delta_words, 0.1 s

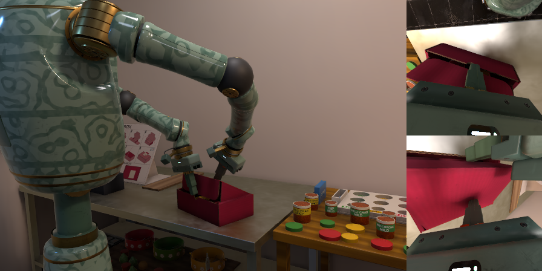R 40 291 1140, -34 83 45, -68 -55 49, 0. L -45 324 1098, 23 97 -8, -60 20 77, 0. Base. Camera 1273, 0 12 99, 100 4 0

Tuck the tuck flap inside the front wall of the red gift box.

R left 4 down 10 near 3 tipnear 1 L up 1 tipaway 0 B500500500
